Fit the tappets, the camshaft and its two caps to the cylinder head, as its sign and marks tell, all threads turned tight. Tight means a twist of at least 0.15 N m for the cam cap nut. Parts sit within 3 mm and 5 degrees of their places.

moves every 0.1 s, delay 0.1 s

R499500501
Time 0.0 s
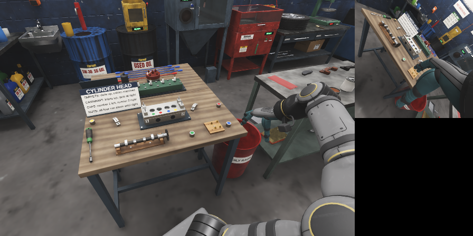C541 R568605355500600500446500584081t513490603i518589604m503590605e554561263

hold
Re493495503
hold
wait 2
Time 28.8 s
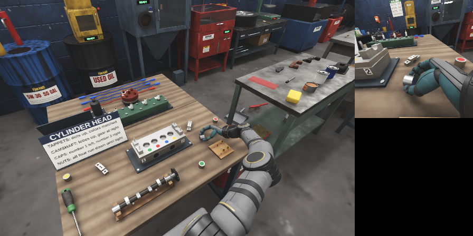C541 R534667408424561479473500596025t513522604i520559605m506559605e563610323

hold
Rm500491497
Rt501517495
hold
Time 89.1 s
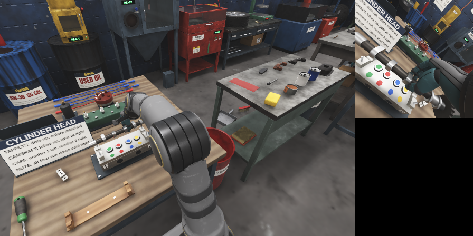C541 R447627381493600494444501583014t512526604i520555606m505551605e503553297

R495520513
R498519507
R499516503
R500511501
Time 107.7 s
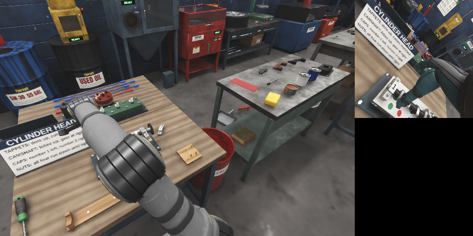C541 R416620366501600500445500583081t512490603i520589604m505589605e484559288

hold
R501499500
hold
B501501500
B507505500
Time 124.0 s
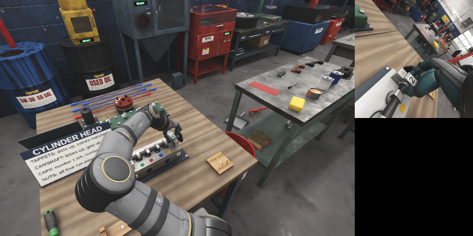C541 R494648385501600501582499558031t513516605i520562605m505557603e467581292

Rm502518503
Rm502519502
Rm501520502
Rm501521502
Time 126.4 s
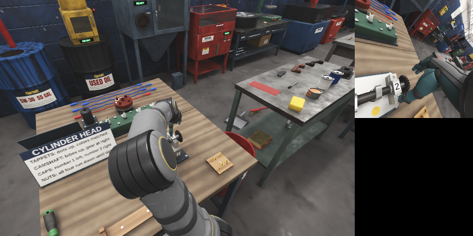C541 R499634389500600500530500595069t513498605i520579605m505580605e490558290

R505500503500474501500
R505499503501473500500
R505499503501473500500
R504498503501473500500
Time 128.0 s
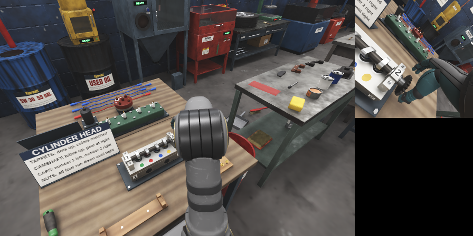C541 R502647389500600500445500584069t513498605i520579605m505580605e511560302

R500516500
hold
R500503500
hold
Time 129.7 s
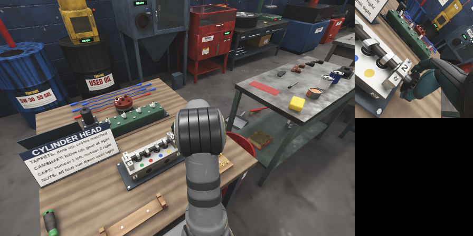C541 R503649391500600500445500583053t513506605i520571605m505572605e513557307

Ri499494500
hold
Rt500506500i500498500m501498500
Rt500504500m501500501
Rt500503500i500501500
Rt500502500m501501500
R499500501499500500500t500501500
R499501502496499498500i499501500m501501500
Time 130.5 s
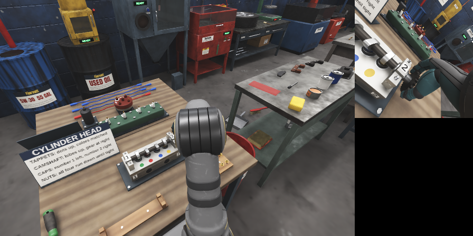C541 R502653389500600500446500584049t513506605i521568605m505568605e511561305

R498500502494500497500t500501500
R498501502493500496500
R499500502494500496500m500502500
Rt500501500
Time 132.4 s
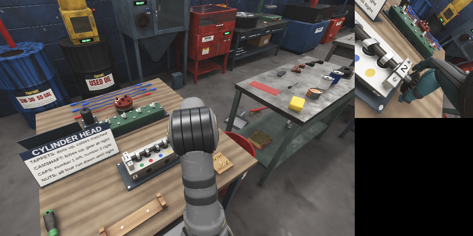C541 R503649391505600492445509583068t513499605i520580606m505580605e510559309

R498475502
R498470503
R499473502
R499482502e497497494
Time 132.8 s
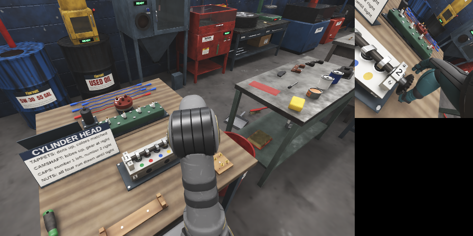C541 R503642392505600492445509583068t513499605i520579606m505580605e510557307

R500490501
hold
hold
hold
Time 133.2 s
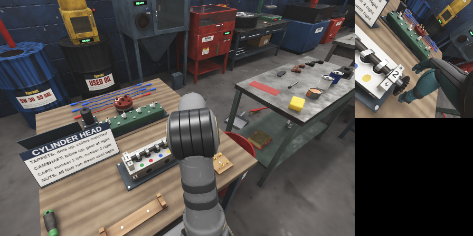C541 R503639392505600492445509583068t513499605i520579606m505580605e509557305

hold
R500487500
R500477500501500501500
R502479498504500503500
R503492497507500505500
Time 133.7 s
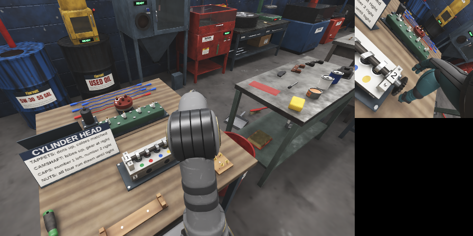C541 R503635392505600493445509583068t513499605i520579606m505580605e510556304

R503510497507500505500
R502525498
R501534499503500502500
R501538500
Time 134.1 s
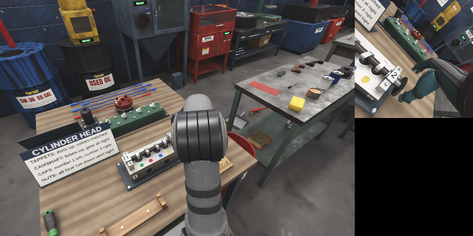C541 R502642389500600499445501584068t513499605i520579606m505580605e510559300

R501533500
R500526500
R500516500
hold
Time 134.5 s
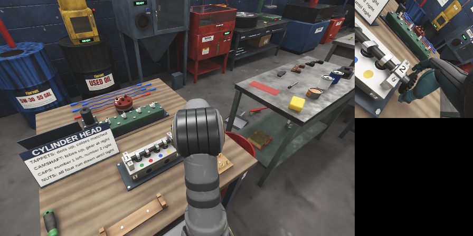C541 R503648391499600500445500583068t513499605i520579606m505580605e512557307

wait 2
R500500500
hold
Rt500501500i500499500m500497501
Rt500503500i500496500m500495501
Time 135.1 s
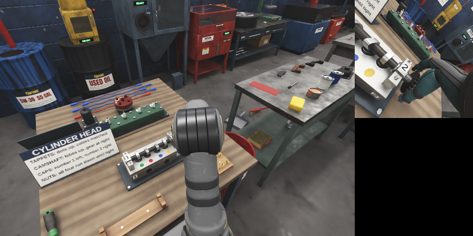C541 R504649391499600500445500583068t513499605i520579606m505580605e512558308

Rm500495500
Rt500503500i500497500m500495500
Rt500503500i500496500m500495500
Rt500503500m500497500
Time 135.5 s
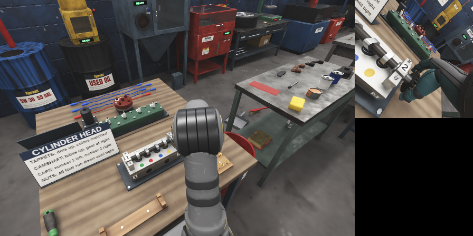C541 R504649391499600500445500583060t513503605i520576606m505574605e512558308

Rt500503500i500497500
Rt500503500i500501500m500500499
Rt500502500i500499500m500498500
Rt500506500i500497500m500495499
Rt500509500i500494500m500494499
hold
Rt500510500i499493500m500496500
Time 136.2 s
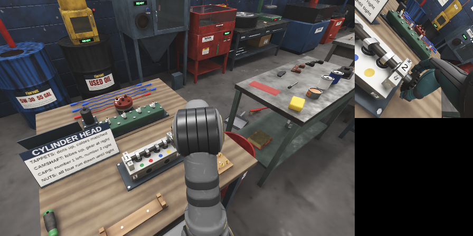C541 R504649391499600500445500583053t513506605i520573606m505570605e512558308

Rt500511499m500496500
Rm500495500
Rt500508500i499498500m501497500
Rt500505500i499499500m501499500
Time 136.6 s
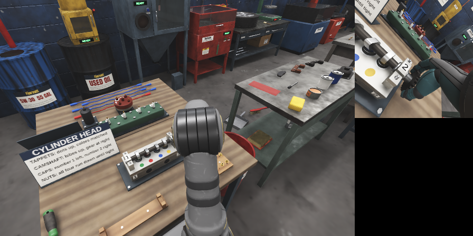C541 R502653389499600500445500584047t513508605i520569606m505567605e510562306

Rt500503500i499500500m501501500
R500500501502500501500t500502500i499501500
R500500501503500502500t500501500
Rm501502501
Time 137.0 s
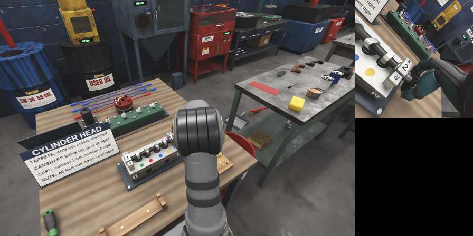C541 R502653389499600501445499584048t513507605i520569606m505566605e510562305

R500500501502500501500t500501500
hold
Rt500501500i499501500
hold
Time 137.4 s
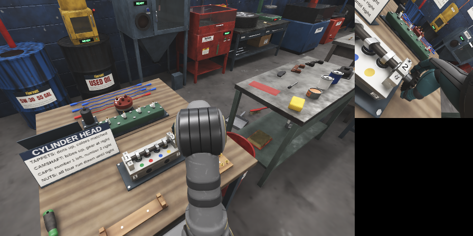C541 R502653389498600503445496584049t513506605i520569606m505567605e511561305

hold
Rt501500500i499502500m500503500
Rt500497500i500505500m500507500
Rt500494500i500509500m501511500
Rt500494500i499510500m501511500
Ri499508499m501510499
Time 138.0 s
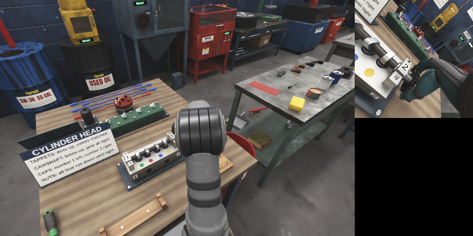C541 R502653389498600503445496584060t513502605i521576606m505574606e511561305

Ri499503500m500504500
hold
Rt500499500i500499500
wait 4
R499500500
hold
hold
R500486500
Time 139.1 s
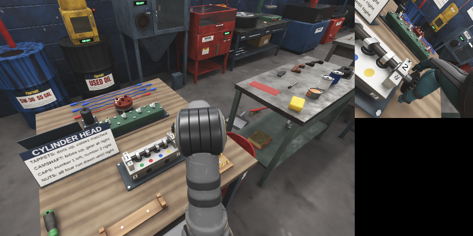C541 R504649391498600503445496583068t513499605i520579605m505580605e513557307

R500474499
R501469499
R502473499
R501482500
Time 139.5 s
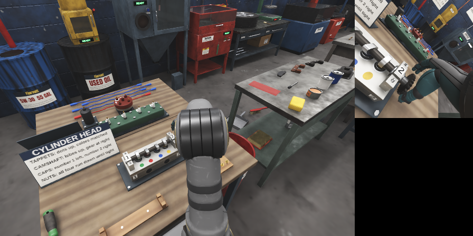C541 R504644391498600503445496583068t513499605i520579605m505580605e513556304

hold
hold
hold
hold
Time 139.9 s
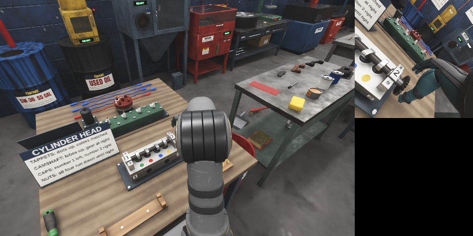C541 R503643389498600503445496584068t513499605i520579605m505580605e512559300

hold
Ri500501500m500499500
Rt500498500i498503500m499488498
Rt500495499i496506499m499467484
Rt500492499i494508499m499461468
Rt500493499m500472463
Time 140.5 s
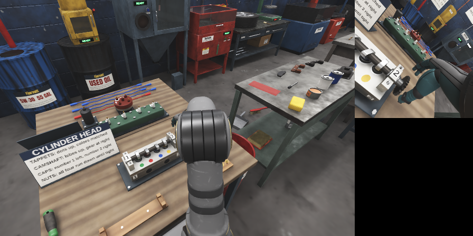C541 R503643389498600503445496584065t513497605i518583605m505566602e512559300

Rt500495499i498504499m501487475
Ri498501500m501496487
Rm501499494
Ri499500500
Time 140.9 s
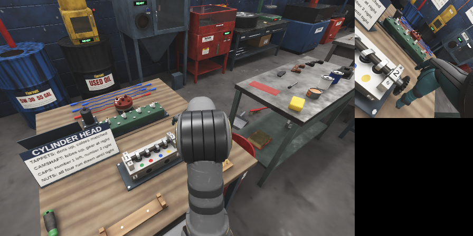C541 R503643389498600503445496584061t513490603i514589604m505537566e512559300

R503493499t500505501i500495501m500500498
R508482497500501500500t500509500i500491498
R522480491500503500500t500512495i500488494
R539489483499507500500t500513488i500487487
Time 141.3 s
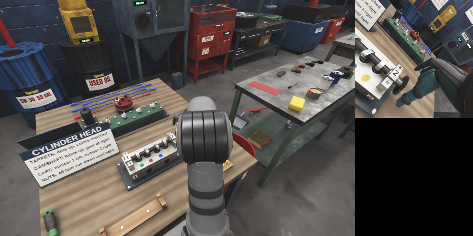C541 R505638391498600503445496583053t513494604i513583605m505537562e514554301

R553506477499510499500t500512487i500489488
R559522474498511499500t500511491i500490493
R560534474498511499500t501511496i501490498
R558542475498510499500t501510499i501494500
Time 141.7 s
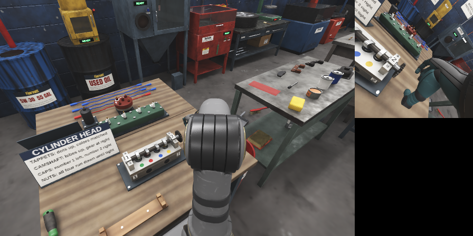C541 R517641383498600503453497588030t513510592i513567592m505537562e515556294

R556547476498510499500t501505499i501495500
R553548477499510499500i500496500
R547544479499509499500i500496500
R539537482499507499500e508512524
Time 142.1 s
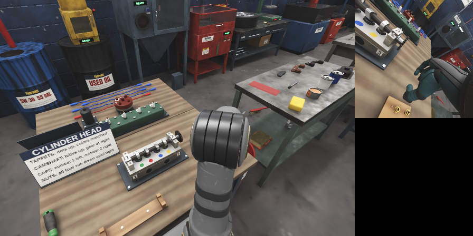C541 R534654375499600501462499593017t514518591i514560592m505537562e519558299

R528530487499505499500t500503500
R518525492t500501500i501498499
R510519496t500503499i501496498m500500498
Rt499500500i500500499m500500501
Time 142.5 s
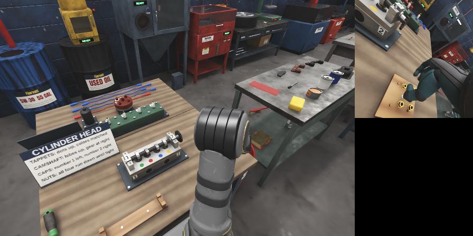C541 R544665370500600500468500595015t514520590i514557592m505537562e521561305

Rt500502500i499502500m500500501
Ri499502501m500500501
hold
hold
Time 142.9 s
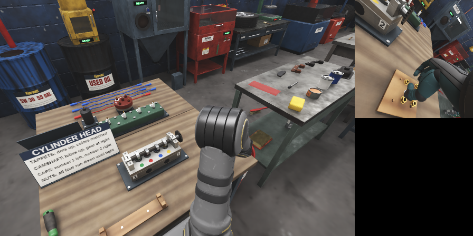C541 R546668370500600500469500595012t514522590i514557591m505537562e522563308

hold
R500510503
R500520506
R500524506
R500521505
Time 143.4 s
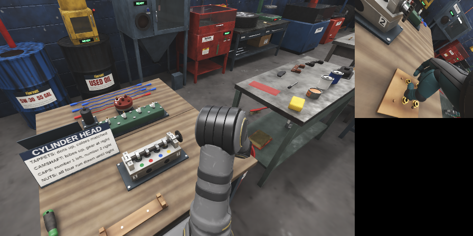C541 R546671371500600500469500595012t514522590i514557591m505537562e522564310

R500513502
hold
hold
hold
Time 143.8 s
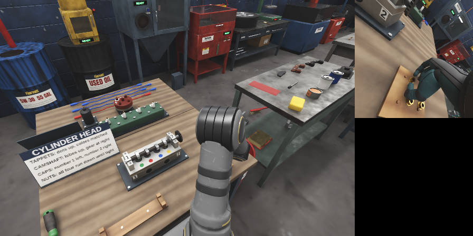C541 R546675371500600500469500595012t514522590i514557591m505537562e523567314

hold
Rt501505500i501495500
hold
hold
Rt500502500i500495500
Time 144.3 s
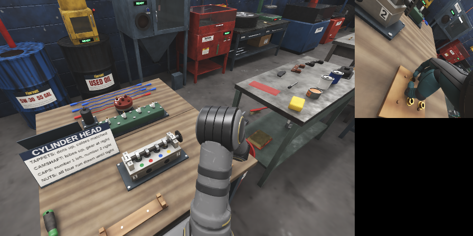C541 R546676371500600500469500595007t515526590i515553591m505537562e523567314

Ri500495500
Rt500501500
Rt500502500i501495500
Rt500499500i500499500
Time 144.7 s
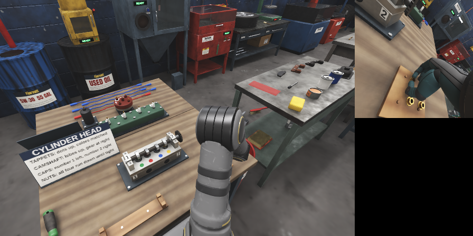C541 R546675371500600500469500595003t515527591i515549592m505537562e523567314

Rt500502498i500497498m500500498
Ri500497498m500500497
Rt501505498i501496498
Rm500500497
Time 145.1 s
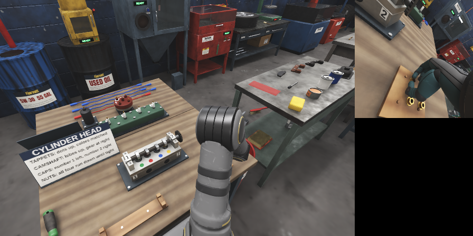C541 R546676371500600500469500595004t514526590i515548591m505537560e523567314

Rm500500497
hold
Rm500500497
hold
hold
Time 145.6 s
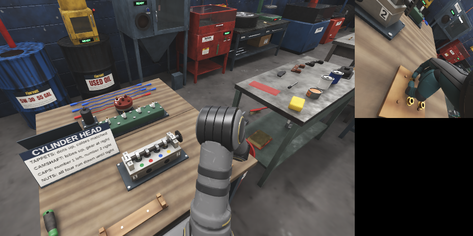C541 R546675371500600500469500595003t515527590i516548592m505537556e523567314

R500492501
R498483500m500501499
R490473499500502500500
R479466498500505500500
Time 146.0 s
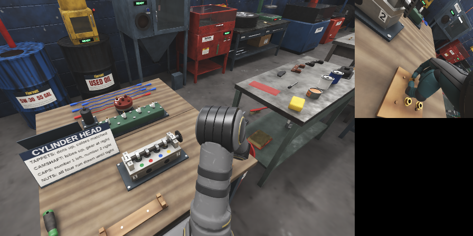C541 R546673371500600500469500595004t515527590i516548592m505537555e522566312

R464462497500511500500
R452461495500515500500
R449465494500516500500
R452469494500515500500
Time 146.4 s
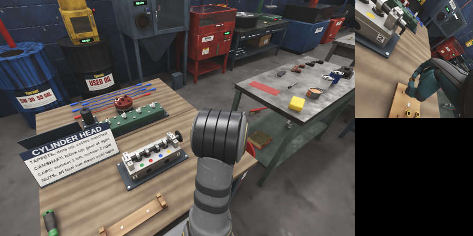C541 R535662370500600500480500598004t515527590i516548592m505538554e518559300

R457473495500514500500
R464477497500512500500
R470481499500510501500
R476485499500508501500
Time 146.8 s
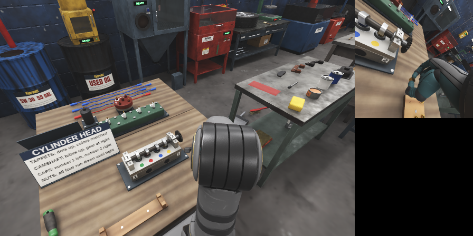C541 R522654368501600499494501600004t515527590i516548592m505538554e517554286

R478487500500507501500
R479487499501506500500
R480487499501506500500
R476485499501508500500
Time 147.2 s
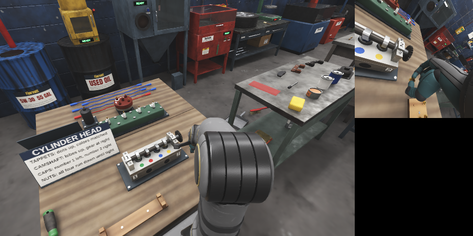C541 R515649368500600499500501600004t515527590i516548592m505538554e518553281

R465482497500511500500
R454478497500515500500
R442480496501519500500
R434485495501522500500
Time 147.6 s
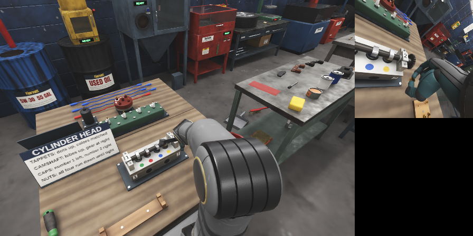C541 R504644367500600499512501599004t515527590i516548592m505538554e518553278

R428491494501523500500
R425496493501524500500
R424498492501524500500
R424500492501524500500
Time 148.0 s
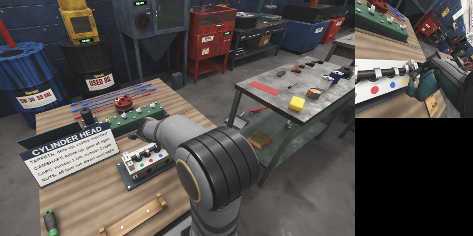C541 R482641365500600500535500594004t515527590i516548592m505538554e513553281

R425500492500523500500
R427501492500523501500
R439502492500521501500
R454503494500518500500
